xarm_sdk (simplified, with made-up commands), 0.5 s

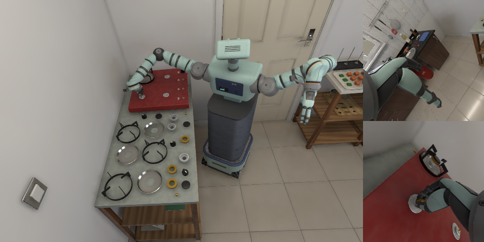R 311 -636 83, 0 0 -100, -94 -35 0, 6, tips 13 31 104, 20 49 106, 5 50 105. L 400 426 385, 0 0 -100, -97 -25 0, 81, tips 13 10 103, 18 -89 104, 3 -90 105. Base. Camera 1217 329 1118, -56 -39 -73, -48 87 -9
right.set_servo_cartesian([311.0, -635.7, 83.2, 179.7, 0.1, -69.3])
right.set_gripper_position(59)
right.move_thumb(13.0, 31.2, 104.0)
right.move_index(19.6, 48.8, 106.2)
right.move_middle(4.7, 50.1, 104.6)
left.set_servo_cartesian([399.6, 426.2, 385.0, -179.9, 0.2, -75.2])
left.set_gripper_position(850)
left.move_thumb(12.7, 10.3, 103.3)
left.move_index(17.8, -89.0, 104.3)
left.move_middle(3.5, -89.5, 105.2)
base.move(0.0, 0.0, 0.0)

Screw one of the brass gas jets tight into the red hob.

right.set_servo_cartesian([310.8, -636.0, 81.8, 180.0, 0.2, -105.5])
right.set_gripper_position(0)
right.move_thumb(15.1, 49.3, 96.9)
right.move_index(17.0, 35.0, 100.9)
right.move_middle(4.7, 43.1, 101.5)
left.set_servo_cartesian([399.7, 426.1, 385.1, -179.9, 0.1, -75.2])
